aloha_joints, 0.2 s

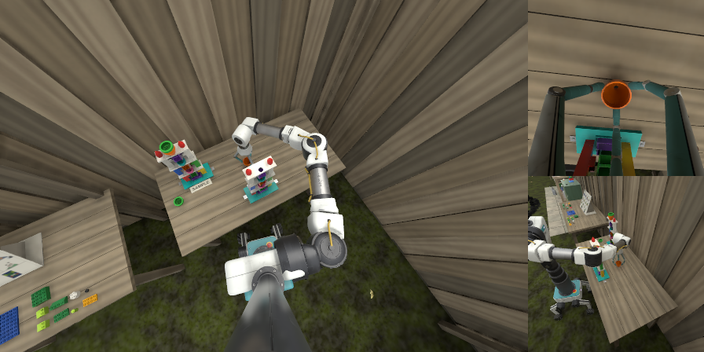R joints 92 20 -105 69 -87 74 -32, 621 -26 55, 0 0 -100, -15 -99 0, 53, tips 0 -32 199, 28 17 199, -29 18 199. Torso joints 286. Base. Camera 112 -18 1085, 35 -8 -93, -23 -97 0
[1.608, 0.348, -1.834, 1.205, -1.523, 1.292, -0.563, 0.30, 0.000, -0.032, 0.199, 0.028, 0.017, 0.199, -0.029, 0.018, 0.199, 0.286, 0.000, 0.000, 0.000]

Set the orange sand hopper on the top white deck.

[1.614, 0.351, -1.832, 1.210, -1.521, 1.297, -0.562, 0.22, 0.000, -0.015, 0.195, 0.008, 0.005, 0.193, -0.007, 0.004, 0.193, 0.286, 0.000, 0.000, 0.000]
